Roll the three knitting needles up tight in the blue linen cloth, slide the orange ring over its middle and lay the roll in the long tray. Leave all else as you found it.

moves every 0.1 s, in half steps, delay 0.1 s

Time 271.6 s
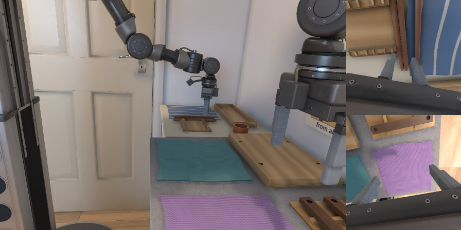C517 R552541333500600500514500401110e510447298 L544574499500600500510500599032e468502489

L511498499500458500500
hold
hold
L502522499
L504542500
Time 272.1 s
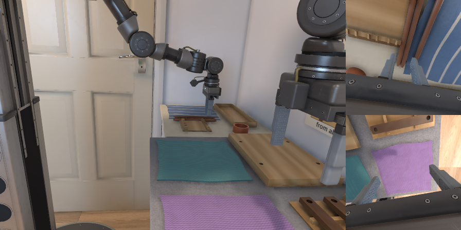C517 R552541333500600500514500401110e510447298 L545576499500600500492500600032e471501488

L504542500
L502528499
L499514498
hold
hold
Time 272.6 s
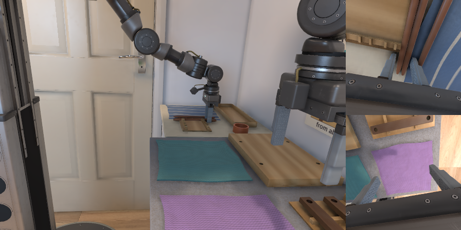C517 R552541333500600500514500401110e510447298 L546582499500600500492500600032e474498489

L500500500500500500467
hold
L501500502
hold
hold
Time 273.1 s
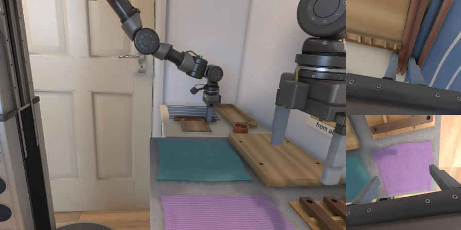C517 R552541333500600500514500401110e510447298 L546582499500600500492500600022e474498489

hold
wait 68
L500476500
L500456509
L497464539
L493484572500502500500
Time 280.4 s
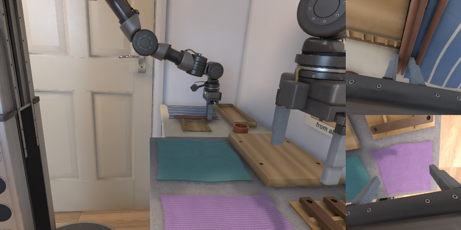C517 R552541333500600500514500401110e510447298 L546577501500600500492500600022e472500490

L495492589
L498496590500502500500
L498508572
L500520554500502500500
L498530528
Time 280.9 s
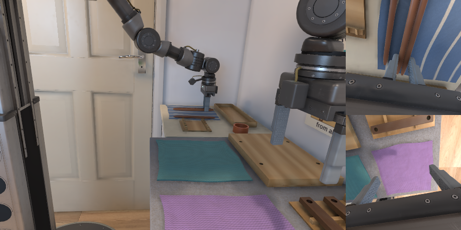C517 R552541333500600500514500401110e510447298 L545577522500600500494500600022e475495501

L499532512
L498522501
hold
L500500500
hold
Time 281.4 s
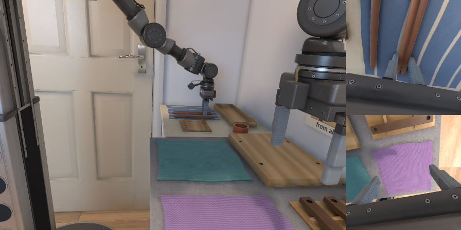C517 R552541333500600500514500401110e510447298 L545582524500600500494500600022e479492503

hold
hold
hold
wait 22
L500500500500500500510
L500500500500500500505
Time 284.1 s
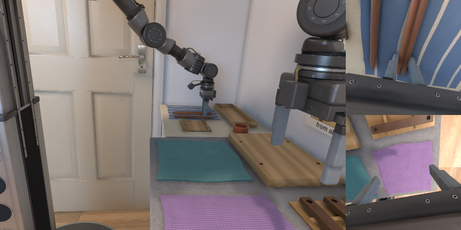C517 R552541333500600500514500401110e510447298 L545582524500600500494500600022e479491503

hold
hold
hold
hold
L500486500
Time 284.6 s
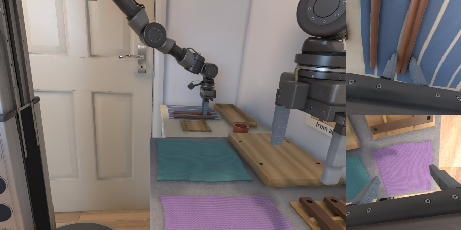C517 R552541333500600500514500401110e510447298 L545582524500600500494500600027e479491503

L500464500
L494462492500516500514
L485478478500544500500
L480494468500562500527
L479500466500570500500
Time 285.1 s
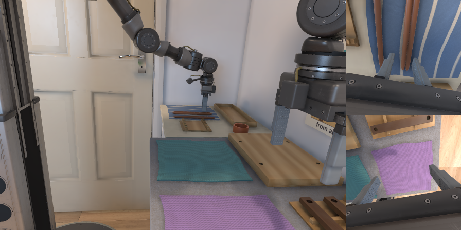C517 R552541333500600500514500401110e510447298 L542576519501600500527500596054e470499501

L479500466500570500514
L479500466500570500500
L481498465500568500514
L481498465500570500500
L479500466500568500514
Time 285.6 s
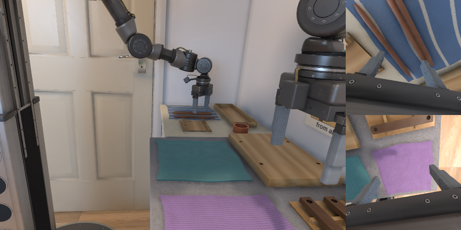C517 R552541333500600500514500401110e510447298 L537575511501600500576499565082e464503500

L479500466498570501500
L480502468499568503513
L482504469500568500500
L485514474500554500500e492506502
L490528485498530501500e497502504
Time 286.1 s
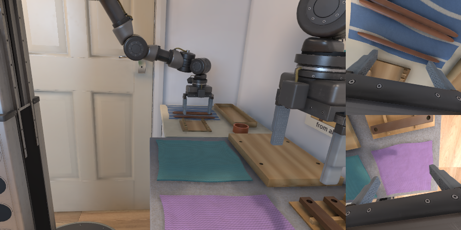C517 R552541333500600500514500401110e510447298 L532577503501600500599499510108e461505500

L495532494
L498522501
L500508509
L499500516
L499500521
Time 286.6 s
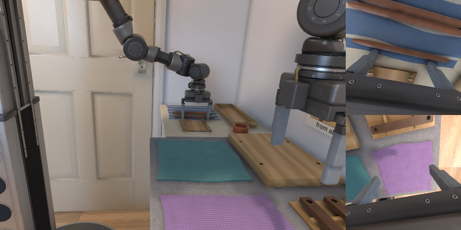C517 R552541333500600500514500401110e510447298 L531581503500600500600500506108e461504502

L498500523
L498500523
L499500521
L499500516
L499500512
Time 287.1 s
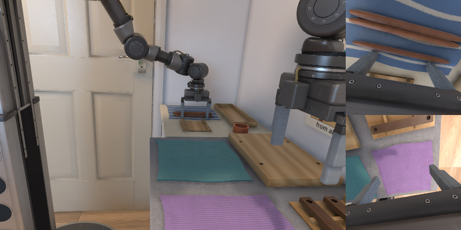C517 R552541333500600500514500401110e510447298 L531582509500600500600500506108e461503505

L499500498
L500498482
L500498469
L501500466
L503504474
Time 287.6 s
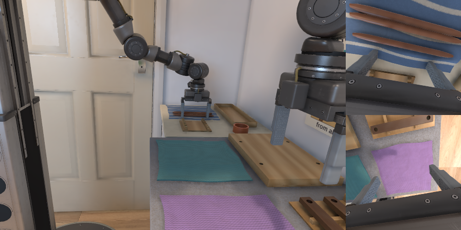C517 R552541333500600500514500401110e510447298 L531581504500600500600500506108e461504503

L501506488
L501508497
L500506500
L500504500
hold
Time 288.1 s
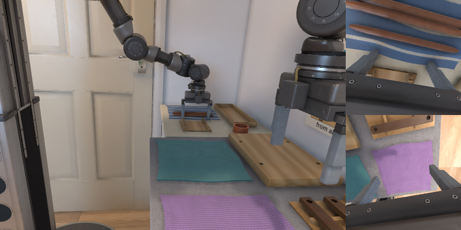C517 R552541333500600500514500401110e510447298 L531582503500600500600500506108e462504502

hold
L498506510
L498506519
L498506523
L496506524
L496506524
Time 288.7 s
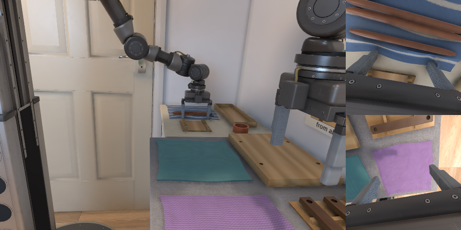C517 R552541333500600500514500401110e510447298 L531582506500600500600500506108e462503504

L496506524
L496506524
L496506524
L496506524
L496506524
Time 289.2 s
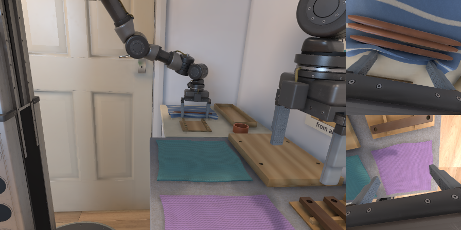C517 R552541333500600500514500401110e510447298 L531582511500600500600500506108e462502507

hold
L497506508
hold
hold
hold
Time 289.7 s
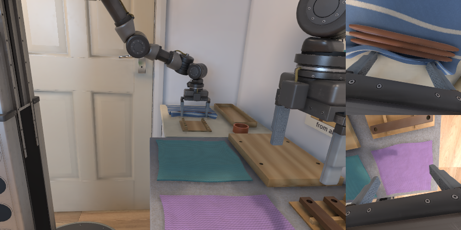C517 R552541333500600500514500401110e510447298 L531582514500600500600500506108e462502508

hold
hold
hold
L498506501
hold
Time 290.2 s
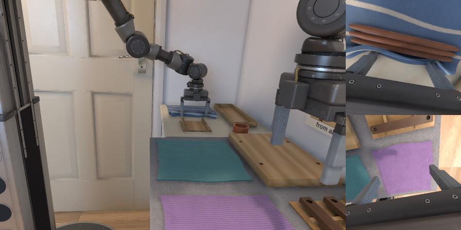C517 R552541333500600500514500401110e510447298 L531582514500600500600500506108e462502508

hold
hold
hold
hold
hold
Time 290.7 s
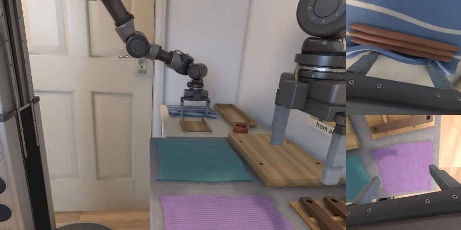C517 R552541333500600500514500401110e510447298 L531582514500600500600500506108e462502508

hold
L499504503
L499500503
L499488503
L499478503
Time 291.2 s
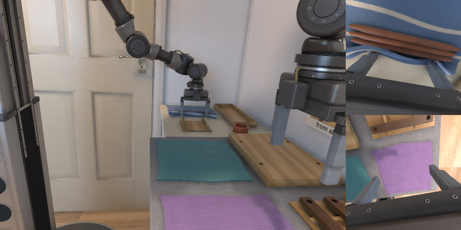C517 R552541333500600500514500401110e510447298 L531582514500600500600500506108e462502508

L499480503
L498490505
L497498517
L498502532
L499502538
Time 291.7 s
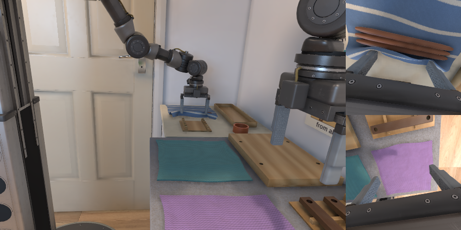C517 R552541333500600500514500401110e510447298 L530579517500600500600500506108e462501510

L498502537
L497502521
hold
L500500500
hold
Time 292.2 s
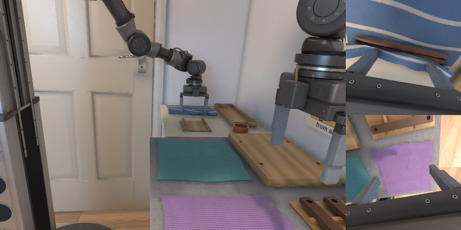C517 R552541333500600500514500401110e510447298 L530579523500600499600500506108e463500513

hold
hold
hold
hold
hold
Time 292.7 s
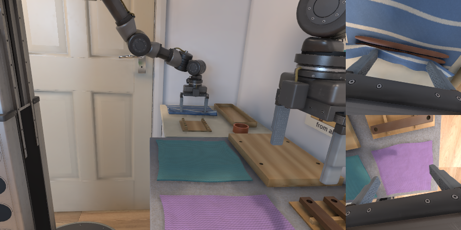C517 R552541333500600500514500401110e510447298 L530579523500600500600500506108e463500513

hold
hold
hold
hold
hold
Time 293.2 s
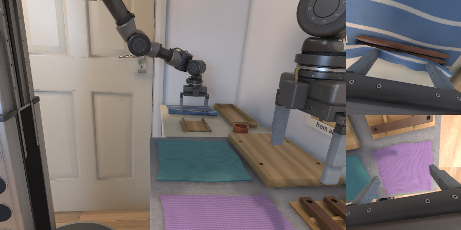C517 R552541333500600500514500401110e510447298 L530579523500600500600500506108e463500513

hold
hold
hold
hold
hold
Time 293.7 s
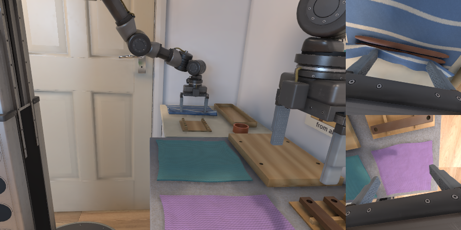C517 R552541333500600500514500401110e510447298 L530579523500600500600500506108e463500513

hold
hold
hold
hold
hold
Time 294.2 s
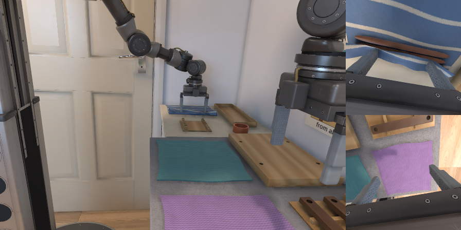C517 R552541333500600500514500401110e510447298 L530579523500600500600500506108e463500513

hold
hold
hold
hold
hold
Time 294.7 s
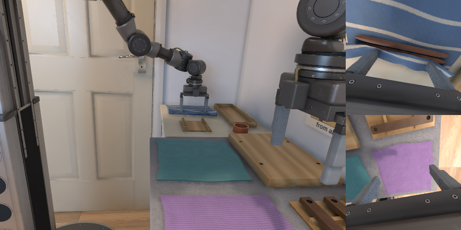C517 R552541333500600500514500401110e510447298 L530579523500600500600500506108e463500513

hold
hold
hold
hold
L499502503502502499500
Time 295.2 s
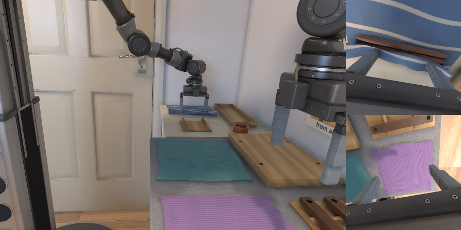C517 R552541333500600500514500401110e510447298 L530579523500600500600500506108e463500513

L499504507
L497502521
L498504532
L499504538
L498502537
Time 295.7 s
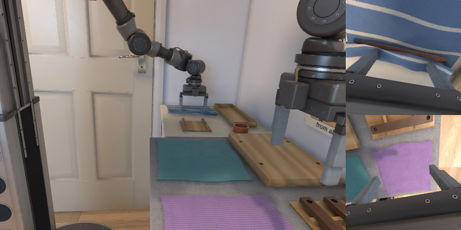C517 R552541333500600500514500401110e510447298 L530579527500600500600500505108e463498516

L497504539
L497504539
L498504537
L499504534
L498506528
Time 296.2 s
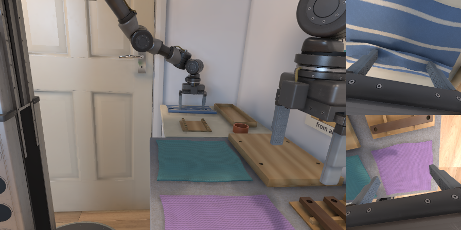C517 R552541333500600500514500401110e510447298 L529579537500600500600500505108e465494521

L498510523
L498514514
L500514509
hold
L500502500
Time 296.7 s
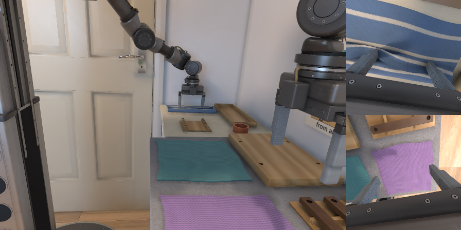C517 R552541333500600500514500401110e510447298 L529582542500600500600500505108e467492523

hold
hold
hold
hold
L501502493
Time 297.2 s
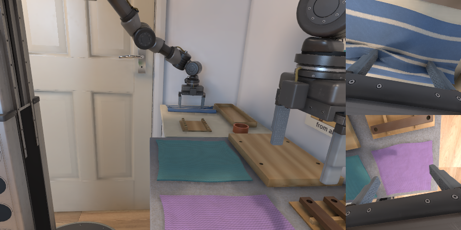C517 R552541333500600500514500401110e510447298 L529582542500600500600500505108e467492522

L501502475
L503502456
L503502447
L504502445e487524469
L504502445e489524468
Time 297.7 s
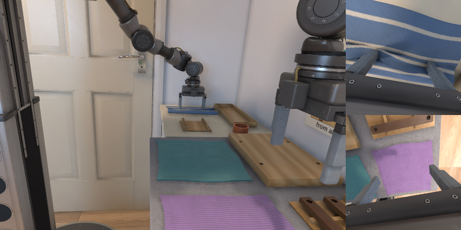C517 R552541333500600500514500401110e510447298 L530582533500600501600500505108e464497517

L503502447e491520469
L503502447e492518470
L505502446
L503502447
L502502450
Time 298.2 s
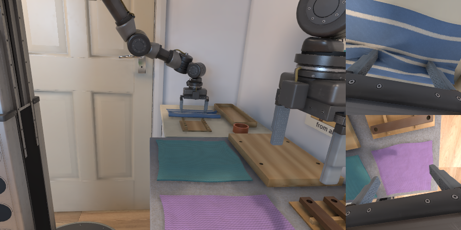C517 R552541333500600500514500401110e510447298 L530582519500600501600500505108e462501510

L502502468
L502498486
L501478497
L501460493
L502464459
